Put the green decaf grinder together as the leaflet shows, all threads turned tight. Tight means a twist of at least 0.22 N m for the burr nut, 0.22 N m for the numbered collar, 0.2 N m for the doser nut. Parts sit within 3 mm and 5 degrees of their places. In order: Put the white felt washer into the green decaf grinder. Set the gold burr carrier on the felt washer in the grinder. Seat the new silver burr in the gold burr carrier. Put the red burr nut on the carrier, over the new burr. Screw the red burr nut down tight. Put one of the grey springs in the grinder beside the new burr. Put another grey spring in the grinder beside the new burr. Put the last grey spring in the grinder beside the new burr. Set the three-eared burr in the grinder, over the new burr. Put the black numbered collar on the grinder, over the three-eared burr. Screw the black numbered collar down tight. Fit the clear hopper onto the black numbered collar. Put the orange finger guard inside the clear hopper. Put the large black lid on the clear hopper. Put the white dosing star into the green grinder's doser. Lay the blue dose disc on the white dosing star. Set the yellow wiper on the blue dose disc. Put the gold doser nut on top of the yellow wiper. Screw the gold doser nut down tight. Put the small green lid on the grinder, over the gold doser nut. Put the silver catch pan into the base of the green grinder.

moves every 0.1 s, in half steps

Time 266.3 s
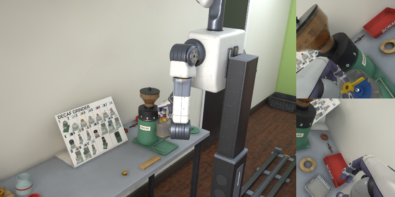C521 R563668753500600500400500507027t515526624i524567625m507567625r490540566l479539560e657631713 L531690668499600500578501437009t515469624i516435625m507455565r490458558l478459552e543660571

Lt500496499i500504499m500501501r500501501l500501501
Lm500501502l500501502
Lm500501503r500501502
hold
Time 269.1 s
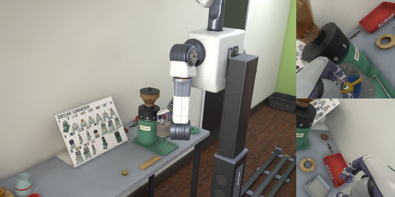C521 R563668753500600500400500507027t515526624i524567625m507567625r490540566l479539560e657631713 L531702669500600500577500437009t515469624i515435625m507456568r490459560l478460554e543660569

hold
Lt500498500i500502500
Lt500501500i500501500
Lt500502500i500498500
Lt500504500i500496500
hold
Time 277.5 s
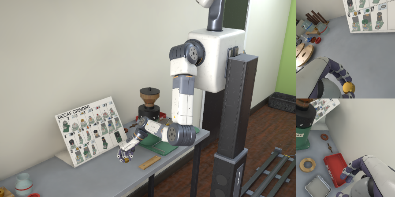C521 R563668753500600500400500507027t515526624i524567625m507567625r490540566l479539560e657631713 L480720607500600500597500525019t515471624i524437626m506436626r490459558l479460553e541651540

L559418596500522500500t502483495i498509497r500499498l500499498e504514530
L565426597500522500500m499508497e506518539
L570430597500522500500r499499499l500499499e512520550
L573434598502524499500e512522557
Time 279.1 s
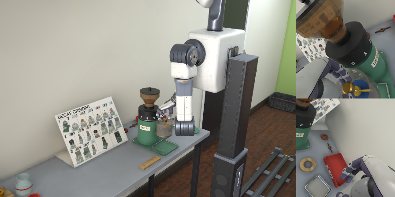C521 R563668753500600500400500507027t515526624i524567625m507567625r490540566l479539560e657631713 L531693669500600500597500478019t515471624i524437625m506437625r490457556l478458551e549660581

L500512497500500500500t501488497i499506498m500505498
hold
hold
hold
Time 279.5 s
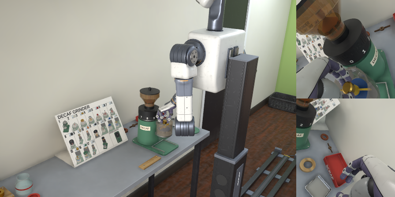C521 R563668753500600500400500507027t515526624i524567625m507567625r490540566l479539560e657631713 L531694668500600500597500478019t515471624i524437625m506436625r490457556l478458551e549660580

L498500501
L498502501
L500504503
L501508502
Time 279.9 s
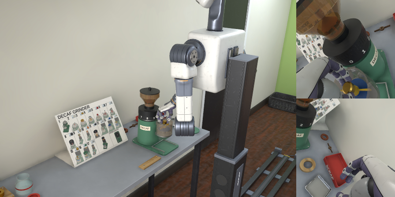C521 R563668753500600500400500507027t515526624i524567625m507567625r490540566l479539560e657631713 L531695669500600500597500478019t515471624i524437625m506436625r490457556l478458551e549660580

L500512500
L500512500
L499510498
L500508500
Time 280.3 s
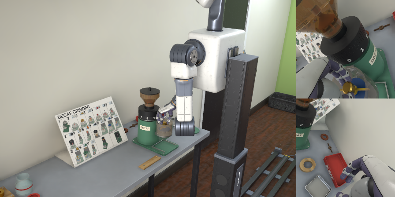C521 R563668753500600500400500507027t515526624i524567625m507567625r490540566l479539560e657631713 L531697669500600500597500478019t515471624i524437625m506436625r490457556l478458551e549660580

L500506500
L500504500
L500504500t500488496
hold
Lt500487496
Lt501485496i499507498m500506498
Lt501483495i499508498m500507498
L500502500500508500500
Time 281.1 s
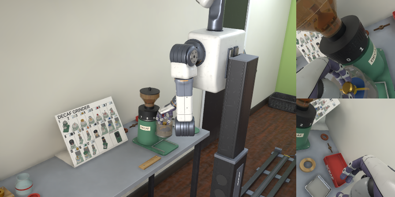C521 R563668753500600500400500507027t515526624i524567625m507567625r490540566l479539560e657631713 L531698669500600500597500478019t515471624i524437625m506437625r490457556l478458551e549660580

L500502500500544500500t501483495
L499502498500584500500e406498440
L499500498502610503500
L499500498502618506500
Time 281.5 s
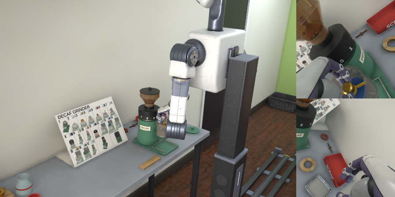C521 R564668753500600500400500507027t515526624i524567625m507567625r490540566l479539560e657631713 L531698669499600500578501437019t515471624i524438625m506437625r490457556l478458551e535660571

L500500500503618507500e349462452
L500500500502618509500
L500500500499618506500
L498500501498618504500e338422525
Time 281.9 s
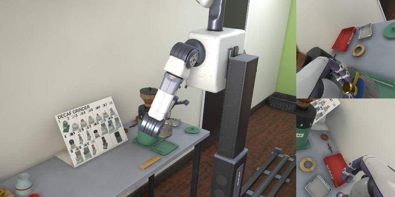C521 R563668753500600500400500507027t515526624i524567625m507567625r490540566l479539560e657631713 L531698668495600503521504402019t515471624i524438625m506437625r490457556l478458551e506651565

L498500501497618502500
L498500501496616501500
L498500501494614502500
L498500501494608502500t501486496i499506498m500506497
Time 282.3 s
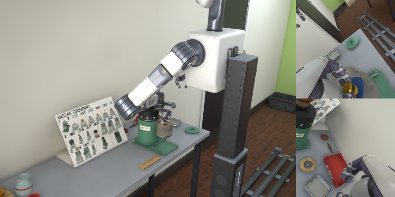C521 R563668753500600500400500507027t515526624i524567625m507567625r490540566l479539560e657631713 L531698668495600504439500421019t515471624i524438625m506437625r490457556l478458551e480633578

L498500501497574502500t500495499i500502499m500502499
L497500500499532498500t500501500i500499500m500499500
L499498498500472497500t499503500i500497500m500496500e523532461
L499498498503426498500t499504500i500496500m500495500e555566418
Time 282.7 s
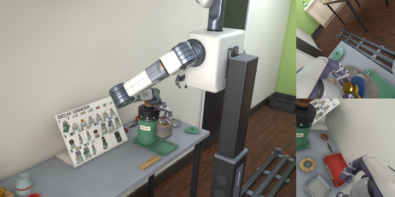C521 R563668753500600500400500507027t515526624i524567625m507567625r490540566l479539560e657631713 L530698669496600503420499439023t516473624i524435625m506436625r490457556l478458551e475628584

L502498496505396496500t499505500i499494500m500494500r500501502l500501503
L500498497506386498500t499502500i500496500r500502506
L502498499506384498500t500501500r500502504l501502506
L501500502506382498500r500502506
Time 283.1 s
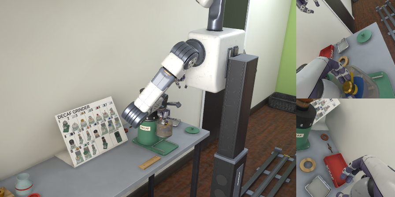C521 R563668753500600500400500507027t515526624i524567625m507567625r490540566l479539560e657631713 L531698668496600503480502402032t515477624i524430625m506430625r490459560l478460555e494644567

L502500503505382496500m501500500r500501505l500500503
L501500502502382493500l500500502
L501498502499382493500r500500502l500500502e661550528
L498500501495382494500t500496500i500503500m500503500r500500501e639536555
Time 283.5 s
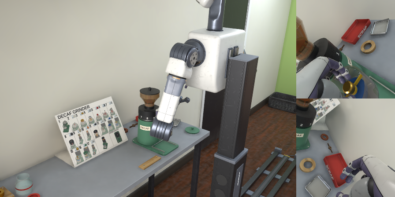C521 R563668753500600500400500507027t515526624i524567625m507567625r490540566l479539560e657631713 L531698668499600502554502416032t515477624i524430625m507430625r490460565l478461559e525657565

L500500503496380495500t500495500i500505500m500505500r500500501
L501500504497384500500t500495500e623510581
L503498503498416501500t500496500i500505500m500505500
Lt500496500i499500500m500505500
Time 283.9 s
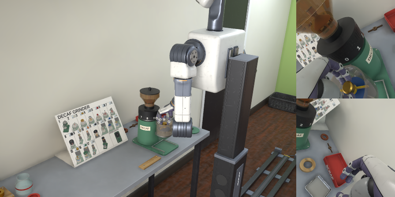C521 R563668753500600500400500507027t515526624i524567625m507567625r490540566l479539560e657631713 L531698669500600500596500473022t515472624i524435626m507434626r490460566l478461559e547660578

Lt500499500i499501500m500501500
L497500500500502500500t501493498i499504499m499504498r500500499l501500499
L497500500500534500500t501488496i499507498m499506497r500500497l501500497
L498500501500576500500
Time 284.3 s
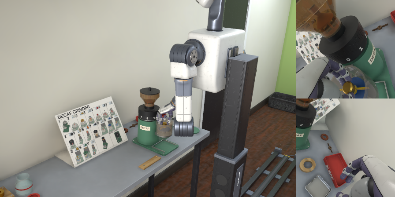C521 R563668753500600500400500507027t515526624i524567625m507567625r490540566l479539560e657631713 L531698669500600500596500471020t515471624i524436625m506436625r490460565l479461558e547660578

L499498498502606503500t501487496i499506498m500505498r500500497e378492428
L499498498505618506500t500485496i499507498m500506498r500500497l501500498
L500498500503618507500t500484495l501499498
L500498500502618509500r500500497l500500498e343450470
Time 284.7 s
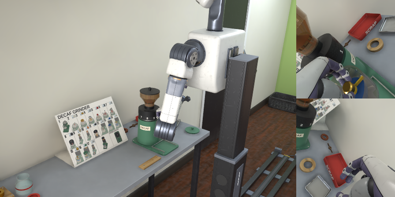C521 R563668753500600500400500507027t515526624i524567625m507567625r490540566l479539560e657631713 L531698668497600502551503414019t516470624i524436625m506436625r490460561l479460555e522657566

L500498503501616507500m500506497r500500497l500500498
L498498501498618504500l500500498
L500498503497616502500r500499497l500499498
L500496503496618501500
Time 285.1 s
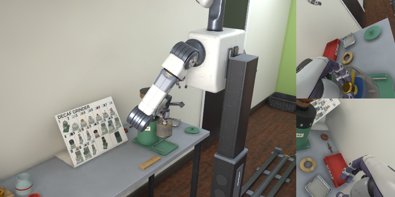C521 R563668753500600500400500507027t515526624i524567625m507567625r490540566l479539560e657631713 L531698668494600503476502403019t515470624i524437625m506436625r490460558l479460553e493644568

L500496503496616501500
L500496503494612502500t500486496i499506498m500506498r500499499l500499499
L500496503496582501500t500494498i500503499m500503499
L498496501t500501500i500499500m500499500r500500501l500500501
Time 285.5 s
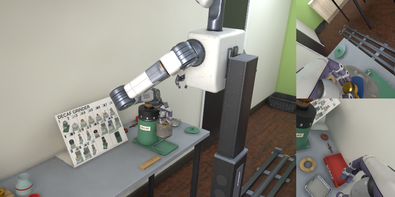C521 R563668753500600500400500507027t515526624i524567625m507567625r490540566l479539560e657631713 L531698668495600503422498437019t516470624i524437625m506436625r490459557l478459552e475627586

L500496500502484499500t499502500i500498500m500497500r500501501l500501501e514522473
L499498498503434498500t499504500i500496500m500495500e547558427
L502500496505400496500
L500500497506386495500t500501500m500498500
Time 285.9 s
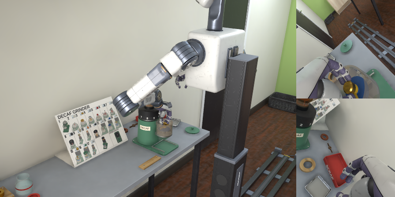C521 R563668753500600500400500507027t515526624i524567625m507567625r490540566l479539560e657631713 L530698668496600503441500419027t515475624i524433625m506432625r491459558l478460552e481635576

L503500500507382497500i500498500r500500501l501500501
L503500500506382498500t500501500m500499500r500500504l501502503
L501500502505382496500l501501505
L500500500501382494500r499499505
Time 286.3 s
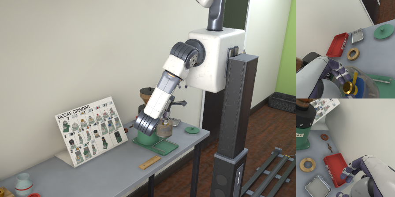C521 R563668753500600500400500507027t515526624i524567625m507567625r490540566l479539560e657631713 L531698668496600504514504401030t515475624i524431625m506431625r491460561l479461555e508652564

L501502502499380493500r499500504l500500503e664554522
L501500502497382493500r500500504l500500503e641538551
L500500503496382495500t500496500i500504500m501504500
L501500504496384498500e626512581
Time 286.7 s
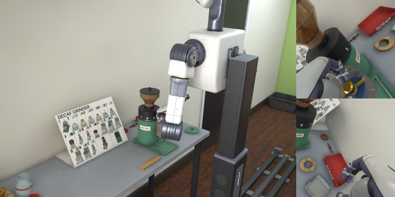C521 R563668753500600500400500507027t515526624i524567625m507567625r490540566l479539560e657631713 L531698668500600501580500440029t515475624i524431625m506431625r490459566l479461559e536660571

L503500503497410500500i500504500m500504500
L501498502498452501500t500497500i500504500m500504500
Lt500497500i500504500m500499500
L497500500t500499500i499500500
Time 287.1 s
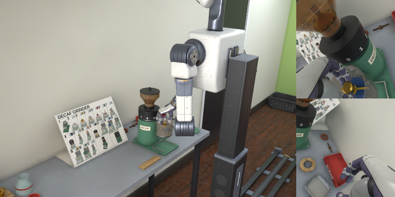C521 R564668753500600500400500507027t515526624i524567625m507567625r490540566l479539560e657631713 L531698669500600500597500477022t515472624i524436626m506434625r490459566l479461560e549660580

L497500500500526500500t500495499i499502499m500503499r500500499l500500499
L498500501501568502500t501489497i499505498m500506498r500500497l500500497e427500451
L499500498502602503500t501488496i499506498m500507498l501500497
L499500498504616505500t500487496r500500497e363482431
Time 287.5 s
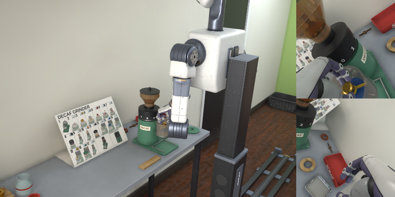C521 R564668753500600500400500507027t515526624i524567625m507567625r490540566l479539560e657631713 L531698669499600500583501444020t516471624i524437625m506436625r490459564l479461557e538660572

L499498498503618507500t500485496i499506499m499506498r500500497l501499498
L500498500502618509500l500500498e343454464
L500498500501618507500t499485496m500506498r500500497l500500498
L498498501498618504500l500500498
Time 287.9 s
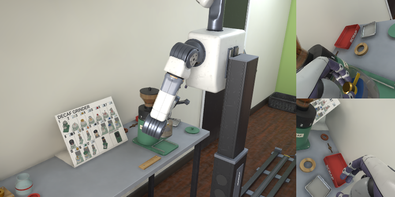C521 R563668753500600500400500507027t515526624i524567625m507567625r490540566l479539560e657631713 L531698668495600503518504402019t517470624i523437625m506436625r491459561l479461555e509652565

L498498501497616502500i499506498r499500497l500499498
L500498503496616501500
L500498503496616501500r500499498l500499498
L498498504496614501500
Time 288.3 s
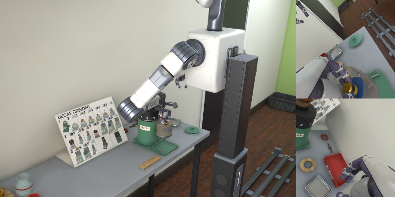C521 R563668753500600500400500507027t515526624i524567625m507567625r490540566l479539560e657631713 L531698668495600503453500412019t516471624i523437625m506436625r490459558l479460553e482636576

L498496504497590502500
L498496504498550501500t499485495r499499499l500499499
hold
hold
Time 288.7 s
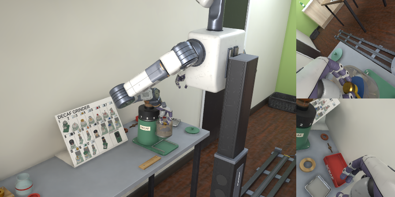C521 R563668753500600500400500507027t515526624i524567625m507567625r490540566l479539560e657631713 L531698668495600503416498445019t517471624i524437625m506436625r490458557l478458551e474627586

Lt497485495r500499499
Lt498489497i499504499m500505498
L500498503t499496499i500502499m500502499
L498498501500494500500t500501500i500499500m500499500r500501500
